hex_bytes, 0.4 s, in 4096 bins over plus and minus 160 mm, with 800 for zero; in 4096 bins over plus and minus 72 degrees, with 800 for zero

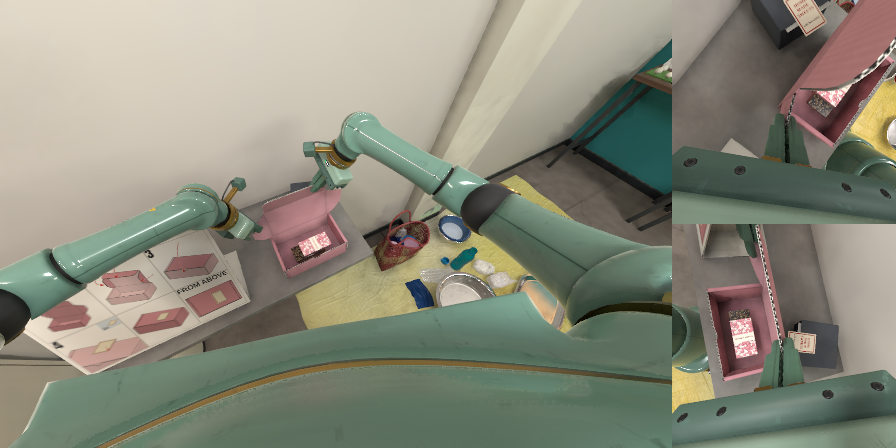R -55 471 423, -52 85 3, -44 -30 85, 2. L -220 548 335, 25 91 33, 79 0 -61, 2. Base. Head -10 58. Camera 1530, 1 84 54, 100 -1 0

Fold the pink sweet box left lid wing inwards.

7DA6F183451A7F9680FFF800800800800800800FFF800800800800800
